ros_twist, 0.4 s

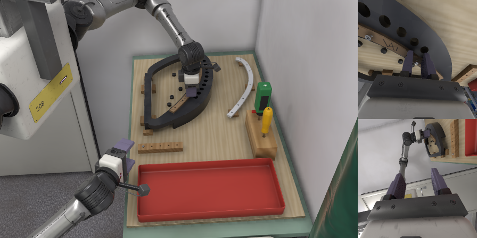R 344 -69 243, 5 99 -14, -1 -14 -99, 60. L 374 425 85, 0 0 -100, 37 -93 0, 22. Base. Camera 738 -718 1084, -25 68 -69, 95 33 -2

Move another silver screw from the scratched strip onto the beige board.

right_twist: {linear: {x: 0.000, y: 0.000, z: 0.000}, angular: {x: 0.00, y: 0.00, z: 0.00}}
right_gripper: {position: 0.060}
left_twist: {linear: {x: 0.000, y: 0.000, z: -0.002}, angular: {x: 0.00, y: 0.00, z: 0.00}}
left_gripper: {position: 0.000}
cmd_vel: {linear: {x: 0.000, y: 0.000}, angular: {z: 0.000}}
